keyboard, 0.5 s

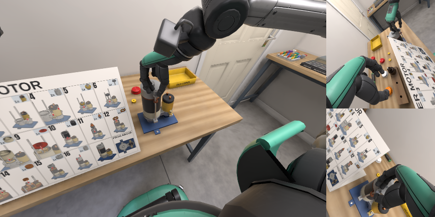R -14 206 254, -1 100 0, -81 -1 59, 16, tips 15 31 125, 24 62 126, 6 62 125, -10 40 65, -21 39 59. L -365 83 234, -1 100 1, -83 0 -55, 41, tips 15 -19 124, 24 -75 126, 6 -75 126, -10 -40 66, -21 -39 59. Base. Camera 421, 4 75 67, 100 -5 0

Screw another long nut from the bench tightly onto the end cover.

R> d1 f1 x6 thumb 0 4 0 index 0 -6 0 middle 0 -4 0 L> x1
